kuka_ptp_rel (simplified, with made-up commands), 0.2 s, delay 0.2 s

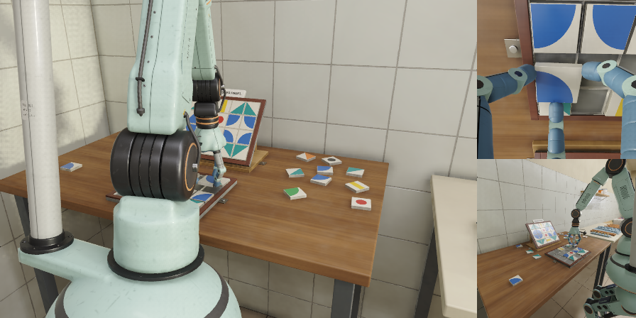R joints -16 9 132 -5 29 -41, 314 94 50, 0 0 -100, 49 87 0, 50, tips 0 -32 146, 32 19 147, -26 15 146. Torso joints 237. Base. Camera -494 -351 471, 85 38 -37, 40 -92 -1

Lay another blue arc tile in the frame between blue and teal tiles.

PTP_REL {A1 0.07, A2 0.77, A3 0.27, A4 -0.13, A5 -1.09, A6 -0.16}
GRIP(35.6)
SET_index({index_x 1.6, index_y -0.6, index_z -0.7})
